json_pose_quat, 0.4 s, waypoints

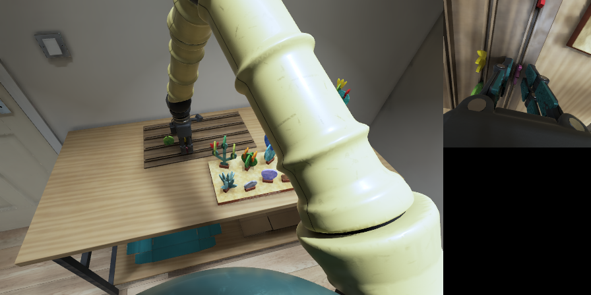R 788 -100 49, 0 0 -100, -100 8 0, 28. Base. Camera 127 -27 701, 66 -23 -71, -33 -94 0
{"arm": {"position": [0.788, -0.100, 0.049], "rotation": [0.000, 0.679, -0.734, -0.001], "gripper": 0.028}, "base": [0.000, 0.000, 0.000]}

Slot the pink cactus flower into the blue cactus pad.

{"arm": {"position": [0.788, -0.100, 0.050], "rotation": [-0.002, 0.679, -0.734, 0.002], "gripper": 0.000}}
